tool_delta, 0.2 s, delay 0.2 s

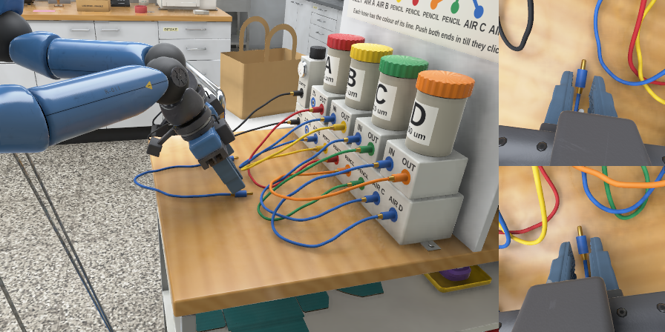R -10 379 677, 52 85 9, 17 0 -99, 21. L -39 379 820, 48 85 23, 43 0 -90, 21. Base. Camera 415, 2 46 89, 100 -5 0

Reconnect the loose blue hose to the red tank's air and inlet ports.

R491499517500500500500 L492500516500500500500
